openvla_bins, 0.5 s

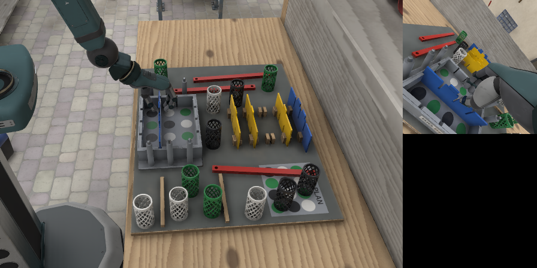R -119 -80 1084, 6 71 70, 99 -15 6, 19, tips 16 30 124, 24 63 125, 7 64 125. Base. Camera 843, 2 -70 -71

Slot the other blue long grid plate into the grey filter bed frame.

205 111 118 130 128 134 50 128 128 128 128 128 128 128 128 128 128 128 128
